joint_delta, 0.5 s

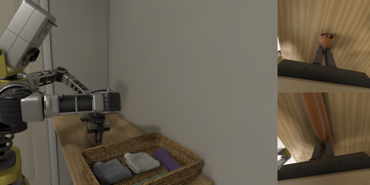R joints 91 15 -109 96 -89 71 -5, 401 -16 44, -3 0 -100, 100 -9 -3, 12. L joints 99 36 -119 105 93 -66 -29, 412 151 48, -3 0 -100, 100 -9 -3, 11. Torso joints 445. Base. Camera 53 -903 532, 55 81 -21, 83 -55 4

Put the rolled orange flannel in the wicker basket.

R466476549321650595322495 L469424531307663379350495 T502 B500500500
